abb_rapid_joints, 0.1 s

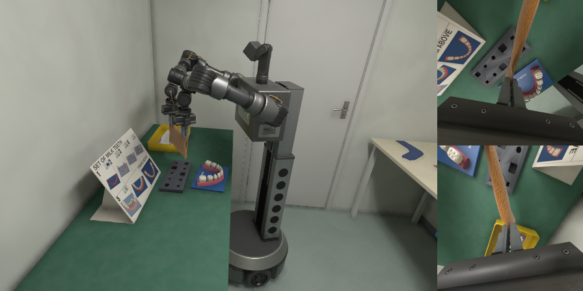R joints 115 15 -113 99 -71 21 64, 527 -129 1032, 0 0 -100, 95 31 0, 4. L joints 115 7 -107 105 -70 20 116, 469 48 1032, 0 0 -100, -95 -30 0, 4. Torso joints 740. Base. Camera 575 1328 1588, -20 -88 -43, -98 20 6
T_ROB_R: MoveAbsJ [115.1,15.5,-112.6,98.8,-71.2,21.4,64.2], vmax, fine, tool0;
T_ROB_R: g_MoveTo 3.9;
T_ROB_L: MoveAbsJ [115.0,7.0,-107.0,105.5,-70.0,20.2,115.9], vmax, fine, tool0;
T_ROB_L: g_MoveTo 3.8;
Set_torso [739.6];
Set_base [0.0,0.0,0.0];

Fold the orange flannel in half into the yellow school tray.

T_ROB_R: MoveAbsJ [115.1,15.4,-112.5,99.0,-71.2,21.3,64.6], vmax, fine, tool0;
T_ROB_R: g_MoveTo 0.0;
T_ROB_L: MoveAbsJ [115.1,7.1,-106.9,105.7,-70.0,20.2,115.8], vmax, fine, tool0;
T_ROB_L: g_MoveTo 0.0;
Set_base [0.0,0.0,-6.9];
